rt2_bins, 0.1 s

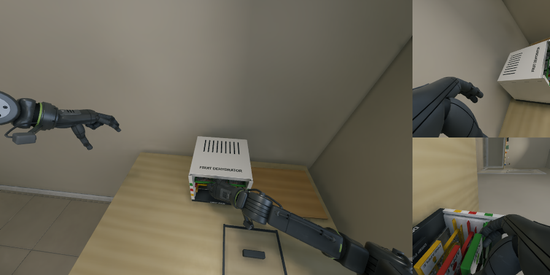R 446 -68 165, 74 -5 -67, 13 99 6, 52, tips 13 5 105, 21 71 106, 5 68 105, -9 36 47, -18 35 43. L 482 297 422, 14 -15 -98, -68 70 -21, 77, tips 13 6 104, 20 -84 105, 5 -84 105, -8 -33 55, -18 -33 50. Base. Camera 137 -2 719, 74 -3 -67, -4 -100 0

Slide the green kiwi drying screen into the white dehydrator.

0 129 128 128 128 117 129 137 128 128 128 128 128 128 128 128 128 128 128 128 128 128 128 128 128 128 128 128 128 12 128 128 128 128 128 128 128 128 128 128 128 128 128 128 128 128 128 128
